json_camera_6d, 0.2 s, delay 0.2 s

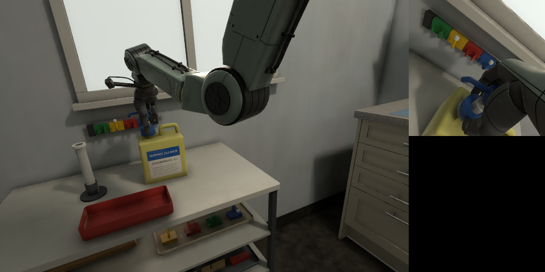R -214 -34 761, 9 94 33, -28 -29 91, 46, tips 21 23 149, 30 88 150, 8 88 150, -14 48 74. Camera 414, -8 -94 -33
{"arm": {"position": [-0.214, -0.034, 0.761], "rotation": [-0.954, 0.175, -0.242, -0.285, -0.290, 0.914], "gripper": 0.046, "thumb": [0.021, 0.023, 0.149], "index": [0.030, 0.088, 0.150], "middle": [0.008, 0.088, 0.150], "ring": [-0.014, 0.048, 0.074]}}

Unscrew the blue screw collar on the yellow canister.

{"arm": {"position": [-0.214, -0.035, 0.762], "rotation": [-0.672, 0.300, -0.677, -0.736, -0.167, 0.656], "gripper": 0.031, "thumb": [0.020, 0.038, 0.146], "index": [0.030, 0.080, 0.149], "middle": [0.008, 0.081, 0.148], "ring": [-0.014, 0.050, 0.069]}}
